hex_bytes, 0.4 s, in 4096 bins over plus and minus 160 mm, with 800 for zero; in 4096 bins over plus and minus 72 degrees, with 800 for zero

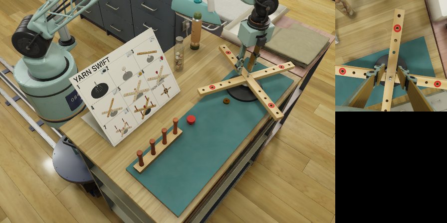R 369 867 945, 0 100 0, 93 0 36, 50. Base. Camera 995, 0 79 62, 100 0 0

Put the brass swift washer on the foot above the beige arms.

62D549625800800800BBE800800800
